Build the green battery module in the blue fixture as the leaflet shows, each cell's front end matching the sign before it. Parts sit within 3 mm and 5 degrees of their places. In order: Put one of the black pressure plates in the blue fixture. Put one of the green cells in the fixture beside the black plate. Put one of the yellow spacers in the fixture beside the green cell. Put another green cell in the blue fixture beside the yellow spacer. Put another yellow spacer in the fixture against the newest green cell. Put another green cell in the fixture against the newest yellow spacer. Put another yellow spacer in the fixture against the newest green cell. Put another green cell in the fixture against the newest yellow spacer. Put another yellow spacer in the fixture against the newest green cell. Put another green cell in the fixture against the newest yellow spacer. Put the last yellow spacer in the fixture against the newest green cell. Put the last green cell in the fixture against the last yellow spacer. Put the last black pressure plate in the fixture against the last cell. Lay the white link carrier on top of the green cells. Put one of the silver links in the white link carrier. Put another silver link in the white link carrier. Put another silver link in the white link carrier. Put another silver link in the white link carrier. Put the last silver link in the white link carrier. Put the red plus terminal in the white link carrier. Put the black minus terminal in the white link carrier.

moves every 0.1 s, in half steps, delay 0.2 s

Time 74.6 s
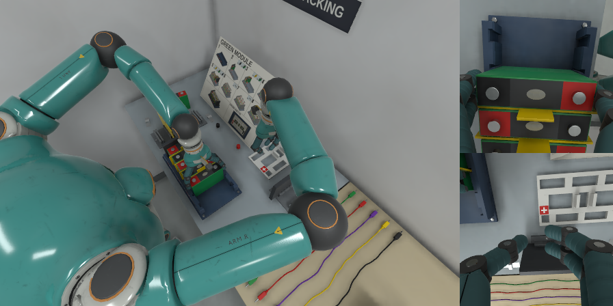C558 R525646346501600500581499558020t500481645i512518647m488518647e532591272 L471670332512598485420501441126t500572645i512429646m488429646e411584386

L482430511500488503500t500503501i500497500m500497500e471452506
L461452527498476506500t500507498i500492497m500493497
L435468550498458509500t500508496i500492496m500492496
R496498505 L417476571498440511500m500494497
R468500515 L409482582497430513500e393468534
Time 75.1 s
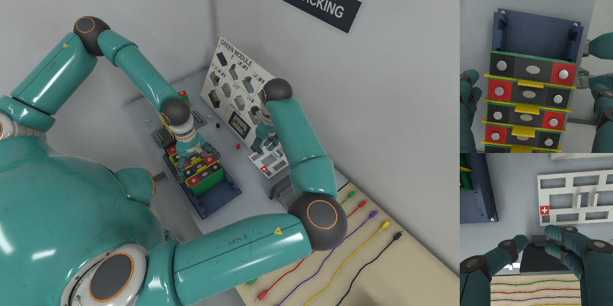C558 R525646347501600500581499558020t500481645i512518647m488518647e532591272 L460656340511599487437497423126t500580643i512421644m488421644e401573390

R437502530503500503500 L411486587497428513500e391472527
R409504543506500502500 L418488593497428513500t500501500e392480520
R393506552506500502500 L427492595497428513500
R385504556506500502500 L434492599499428513500
R383508557506500505500 L441496603501428511500
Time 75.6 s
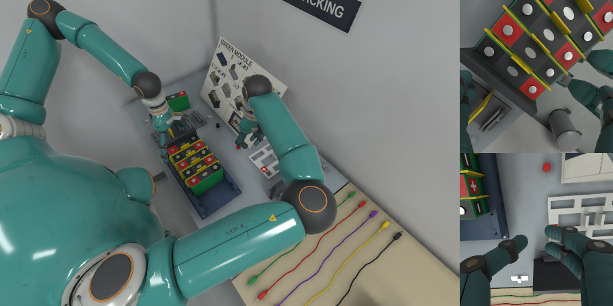C558 R506647356500600503581498558020t500481645i512518647m488518647e528592282 L440653362508599490494490401126t500582641i512419642m488419643e372567396

R385508556506500505500 L452496607501428511500e435498499
R385508556507500504500 L459496610502428510500e450498496
R385510556506500502500 L468496613502428510500e464504498
R385508556506500502500 L473496615503428508500e480504498
R385508556506500505500 L482498620503426508500e497502500
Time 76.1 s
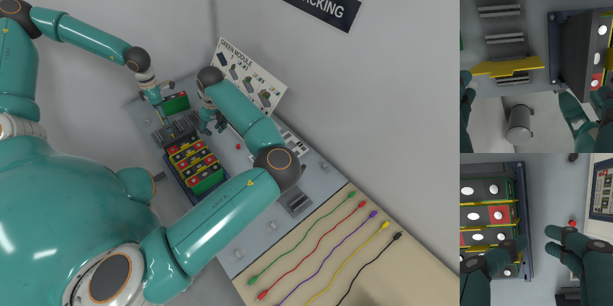C558 R475650371497600509581498558020t500481645i512518647m488518647e515594302 L427652392504600494559493420126t500582641i512419642m488419643e355568397

R386512557506500505500 L489502621503428508500
R386510557507500504500 L499502622503430505500
R385510556507500504500 L503502617505434504500
R389512554507500504500 L505506592505450504500
R394514551507500504500 L506506563506466502500
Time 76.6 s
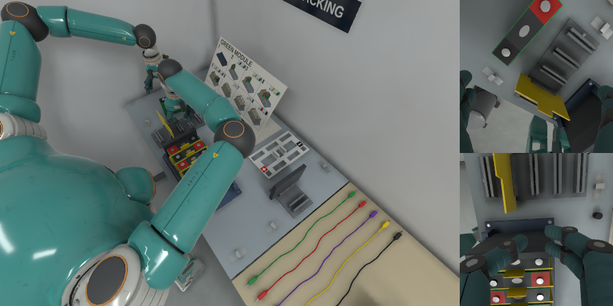C558 R443653387493599514581497558020t500481645i512518647m488518647e493596320 L425652424500600497597499474126t500582641i512419642m488419643e359571398

R416512541506500502500 L506502532504482501500
R442512526 L502500510
R473508513
hold
R502500501502500501500
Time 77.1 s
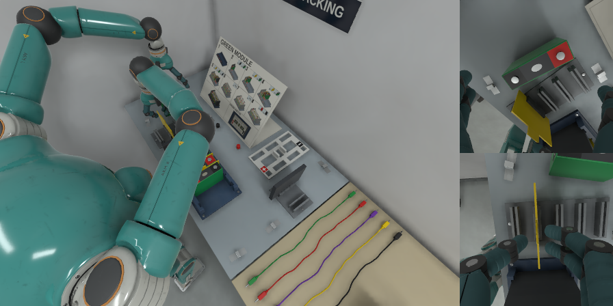C558 R423656397492598517581496558020t500481645i512518647m488518647e474598327 L425653433499600499600501490126t500582641i512419642m488419643e363573399

hold
R500502500i500499500
R504520501t500503499i500497499m500497499
R507540501502500501500t500502500i500498500m500498500
R507542501t500503499i500497499m500497499
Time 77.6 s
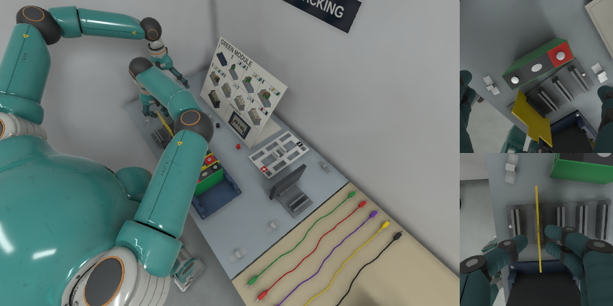C558 R424659397491598518581497558018t500482645i512517646m488517646e474599327 L425653433499600499599501490126t500582641i512419642m488419643e363573399

R502528501t500506498i500495498m500495498
R500514500t500500501i500499500m500499500
Rt500502500i500498500m500498500
Rt500497502i500503502m500503502
Ri500502501m500502501
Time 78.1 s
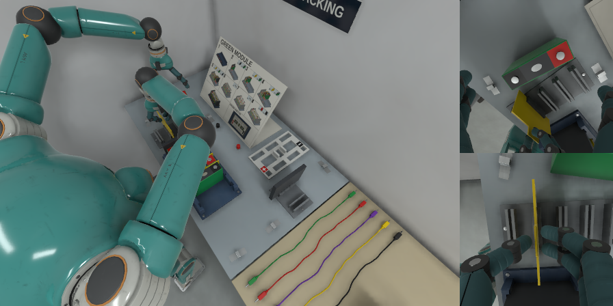C558 R425664397491598519581497558012t500485645i512514646m488514646e475603327 L425653433499600499599501490126t500582641i512419642m488419643e363573399

Rt500502501i500497501m500498501 L502502501500496500500t500501499i500499499m500499499
R499502502t500505500i500495500m500495500 L502508501500480500500
L502514501500462500500
R500502500t500505500i500494500m500494500 L503522500500446500500e511498499
Rt500505500i500495500m500495500 L504526501500436500500e514498499
Rt500505500i500495500m500495500 L503526503500446500500
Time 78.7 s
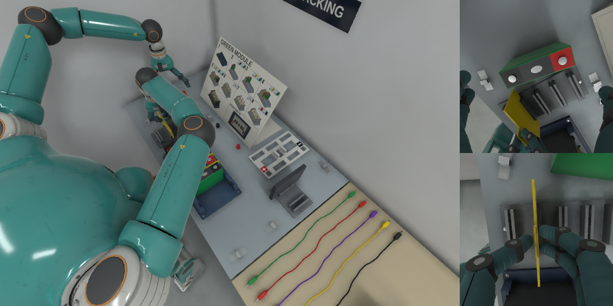C558 R424665397491598518581497558003t500490646i512509647m488510647e475603327 L426657433499600499598501522126t500583640i512418642m488418642e365574399

R500496500t500501499i500498499m500499499 L502524501498462499500
R500472500t500504498i500496498m500496498 L500516500501480498500
R500444500t500508495i500493496m500494496
R500414500t500511495i500492496m500492497 L500498500500500500500
R503396497500502500500m500493497
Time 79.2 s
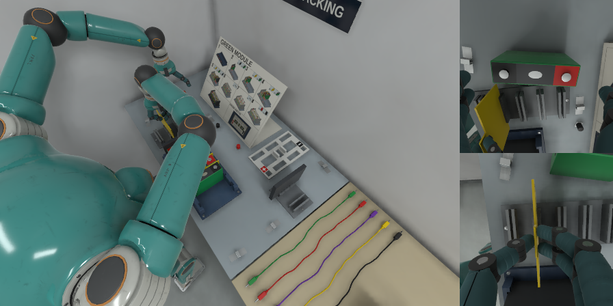C558 R425659397491598519581497558000t500491645i512507647m488508646e475600327 L426661433500600499589501545126t500583640i512418641m488418642e366574400

R516390479498512499500
R533396457494526498500 L500502500
R550416434491542498500
R561438418491554498500
R571458408491560498500
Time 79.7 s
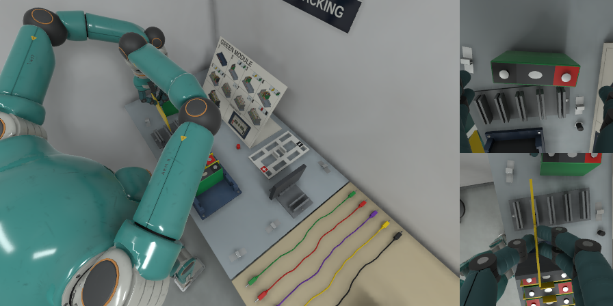C558 R431632389495598518591497542000t500492645i512507646m488508646e483584323 L426661433500600499589501545126t500583640i512418641m488418642e367575400

R574470403491564495500
R574482400492566493500
R574490400494566495500
R576498399497566495500
R576506399498566493500
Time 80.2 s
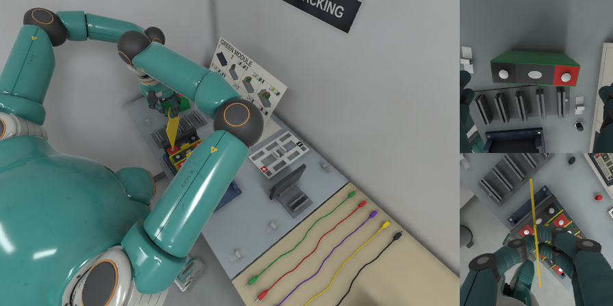C558 R450624362508599512599495484000t500492645i512507646m488508646e504575308 L426661433500600499589501545126t500583640i512418641m488418642e366575400

R576516399499566492500
R574526400501566490500
R570542405502562491500
R562558414504556493500e544510435
R544578440502540494500e531526461
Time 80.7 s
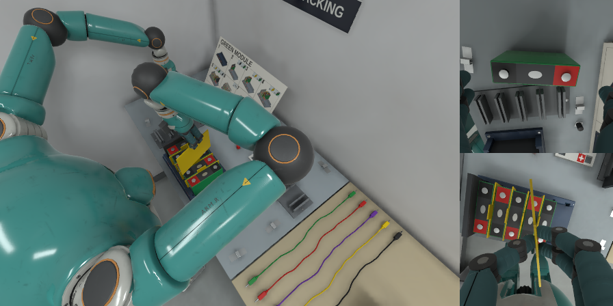C558 R472631333521597506568490427000t500492645i512507646m488508646e520573289 L426661433500600499589501545126t500583640i512418641m488418642e366575400

R522588469500522497500e519542490
R508580488498508499500
R501560496
R498532499
R500510500
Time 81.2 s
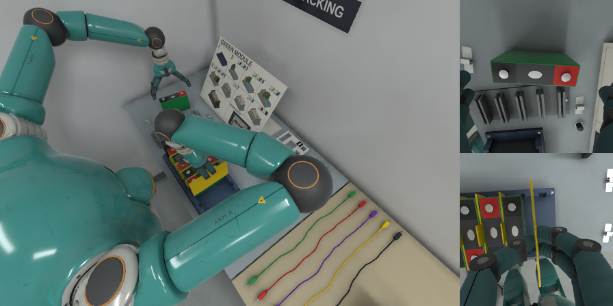C558 R477649326525597504556489418000t500492645i512507646m488508646e525582285 L426661434500600499589501545126t500583640i512418641m488418642e367575400

hold
hold
R492504512505502504500 L498520499t500496503i500502502m500503503
R487508521510502506500 L497540497i500503502m500503502
R491510516 L497548497t500497502
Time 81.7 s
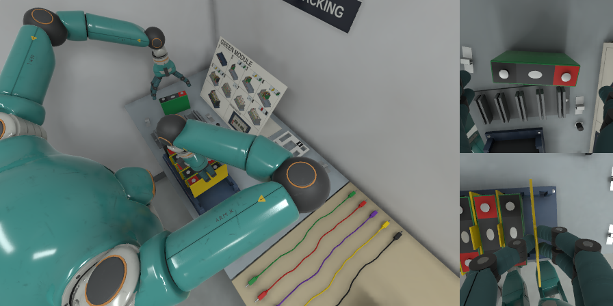C558 R476651328523597506556492417000t500492645i512507646m488508646e525584285 L426664433499600499589501545126t500582642i512418642m488419643e367575400

R495512506 L500542500t500496501m500504501
R499520502 L500532500t500499500i500502501m500501500
R500526500 L500524500i500501501
R500534500502502501500 Lt500502500
R498540499 L500504500t500501500
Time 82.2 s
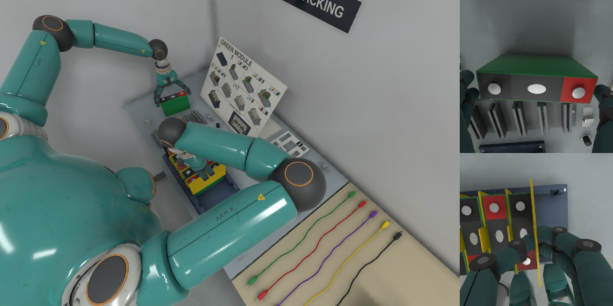C558 R475657330522597508555494417000t500492645i512507646m488508646e525587287 L426673433499600499589501545126t500579643i512421644m488422644e368580401

R498536499
R500526500
R500512500
R500504500
Ri500491496m500491496
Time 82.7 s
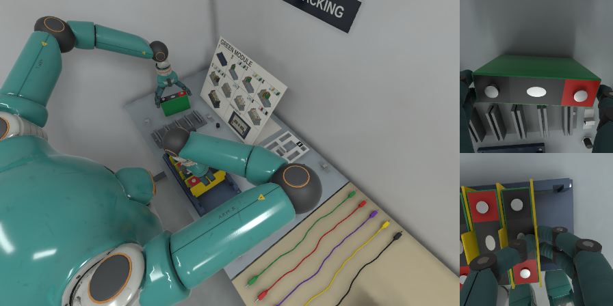C558 R475663329522597509555495417000t500493644i512508646m488508646e526592287 L426673433500600499589501545126t500579643i512421644m488422644e368581401

L500500500
R500504500
hold
hold
hold
Rt500505498i500495498m500495498 L502500501t500491502i500508502m500506502
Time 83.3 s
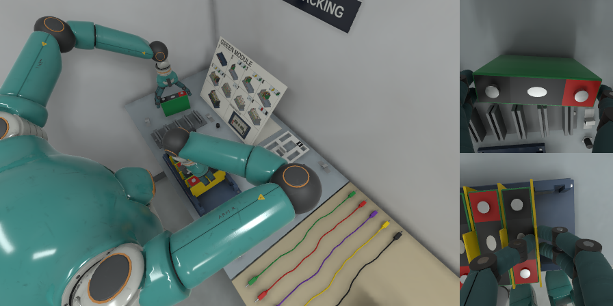C558 R475663330522597509555495417000t500493645i512507646m488508646e526592287 L426673433499600499589501545126t500579643i512421644m488422644e368581401

R501498498t500501500i500499500m500499500 Lt500486502i500513502m500510502
R507474498t500499500i500501500m500501500 Lt500488502i500511502m500509502
R518446500t500498500i500503500m500503500e506458476 Lt500499500i500502501
R552434501497498503500t500497500i500504500m500504500e519452442 Lt500497504i500509504m500509504
R589440501496498507500t500496500i500504500m500504500e531464410 Lt500485506i500518505m500517505
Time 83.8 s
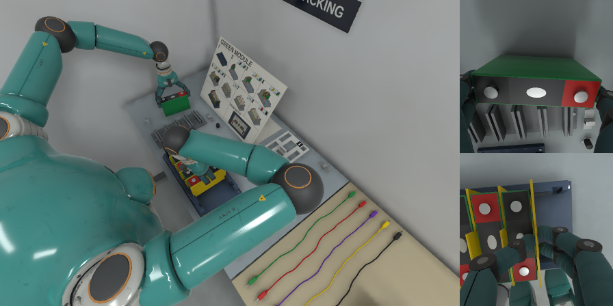C558 R477658330522597508555495417002t500491645i512509647m488510647e526588285 L426673433499600499589501545126t500572644i512428645m488428645e368581401

R615458500495498509500t500496500i500504500e533482399 Lt500474507i500525506m500523506
R625472500494498510500t500497500m500502500e524492406 Li500522505m500521505
R626482502494498510500t500498500 Lt500471507i500525504m500524504
R628490500495498509500t500498500i500501500m500501500 L503498497
R629500499496498510500 L504476493500496500500t500473506
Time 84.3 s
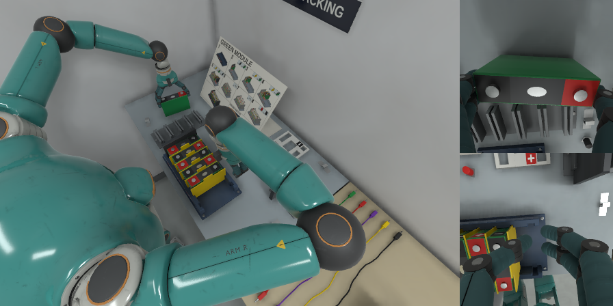C558 R506647329513599504557496418011t500486645i512514647m488514647e533583261 L426673433500600499589500545126t500573646i512429646m488429646e368580401

R629506502496498510500 L506450484500490500500
R625514500496498507500 L516420464501486498500
R613524498496498507500 L524402436501486498500e489436479
R583534496 L534406413501490498500e497434476
R549536498499500502500 L540420400e504444477
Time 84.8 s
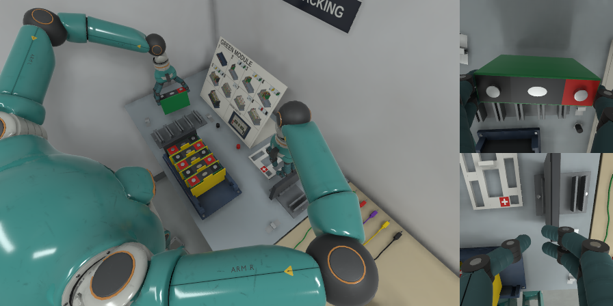C558 R540649329502600500558498419012t500485645i512514647m488514647e535588254 L429659425501600500585500553126t500574646i512430646m488430646e365571398

R521524500 L544432395e517452478
L547438395497504500500e528456477
L552444389497506500500e538458475
L554450387499506502500e548462473
R501502498 L556456387e560464468
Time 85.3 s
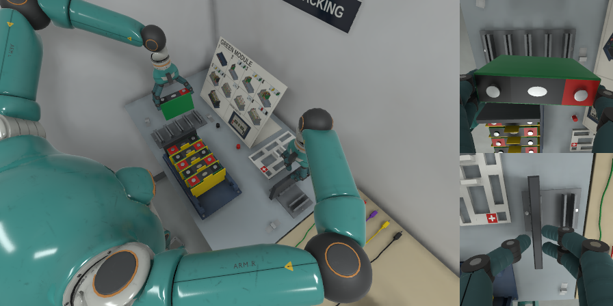C558 R547654328502600499558498419012t500485645i512514647m488514647e535591255 L442640394501600500585499552126t500573646i512430646m488430646e371558392

L559462387e567466463
L561468386e570470460
L561474386500498500500e576476455
L561480386500494500500e582478447
L563484385500492500500e584480438
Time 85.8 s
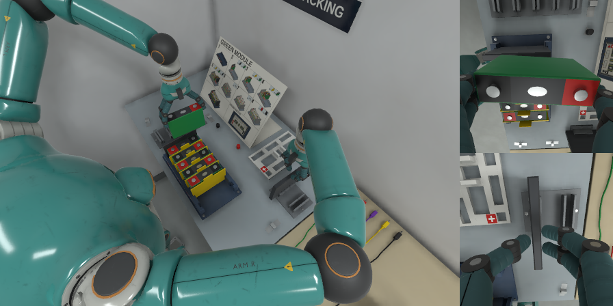C558 R547654328502600499558498419012t500485645i512514647m488514647e535591255 L457633366500600500585500552126t500573646i512430646m488430646e389549382

L563494385500492500500
L563502385500490500500
L562510387500488500500
L557522393500488500500
L545540409
